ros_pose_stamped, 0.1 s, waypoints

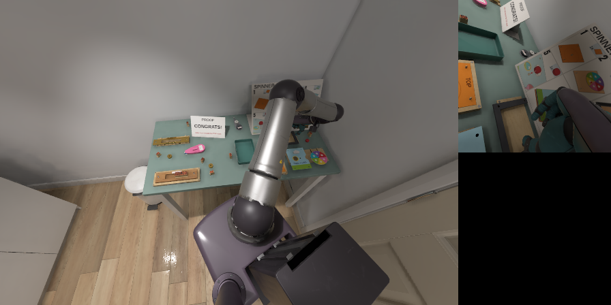R 320 -515 108, 2 -5 -100, 96 29 1, 15, tips 15 26 125, 15 68 125, 6 43 74, -10 40 66, -22 39 60. Base. Head -32 56. Camera 2 113 795, 47 -30 -83, -53 -85 0
pose: {position: {x: 0.3200, y: -0.5151, z: 0.1082}, orientation: {x: 0.595, y: 0.803, z: -0.015, w: 0.025}}
gripper: {position: 0.0151}
thumb: {thumb_x: 0.0146, thumb_y: 0.0257, thumb_z: 0.1245}
index: {index_x: 0.0154, index_y: 0.0683, index_z: 0.1252}
middle: {middle_x: 0.0063, middle_y: 0.0431, middle_z: 0.0740}
ring: {ring_x: -0.0102, ring_y: 0.0402, ring_z: 0.0658}
little: {little_x: -0.0217, little_y: 0.0390, little_z: 0.0595}
base: {forward: 0.0000, left: 0.0000, turn_left: 0.000}
head: {pan: -0.563, tilt: 0.976}

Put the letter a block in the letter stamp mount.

pose: {position: {x: 0.3096, y: -0.5702, z: 0.1024}, orientation: {x: 0.672, y: 0.739, z: -0.023, w: 0.028}}
gripper: {position: 0.0143}
thumb: {thumb_x: 0.0148, thumb_y: 0.0264, thumb_z: 0.1236}
index: {index_x: 0.0153, index_y: 0.0680, index_z: 0.1252}
middle: {middle_x: 0.0062, middle_y: 0.0433, middle_z: 0.0734}
ring: {ring_x: -0.0102, ring_y: 0.0401, ring_z: 0.0658}
little: {little_x: -0.0211, little_y: 0.0391, little_z: 0.0586}
base: {forward: 0.0000, left: 0.0007, turn_left: 0.001}
